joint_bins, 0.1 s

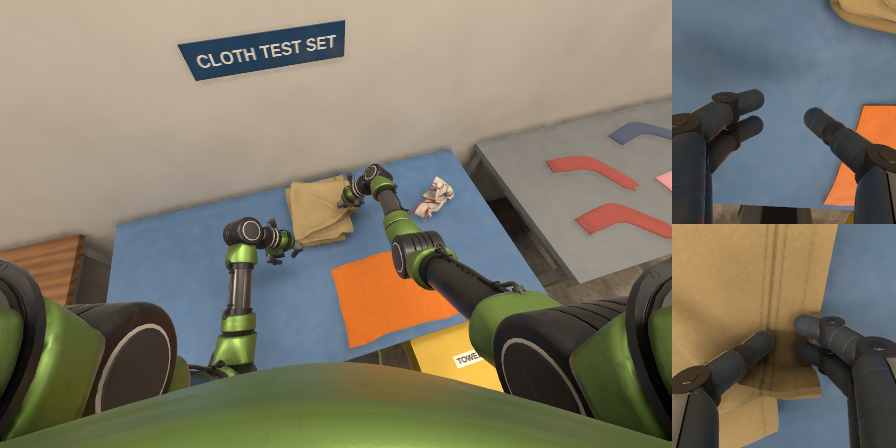R joints -9 32 44 43 -73 65, 659 -57 858, 24 6 -97, 28 -96 1, 16, tips 0 -17 145, 12 16 147, -12 16 147. L joints 3 -13 116 39 -91 108, 399 167 943, 1 0 -100, 28 -96 0, 31, tips 0 24 146, 12 -23 147, -12 -23 147. Torso joints 758. Base. Head 0 62. Camera 98 0 1745, 47 0 -88, 0 -100 0

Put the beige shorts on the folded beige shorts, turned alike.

128 128 128 128 127 129 34 128 128 128 128 128 128 128 129 128 128 128 128 128 128 128 62 128 128 128 128 128 128 128 128 128 128 128 128 128 128 128
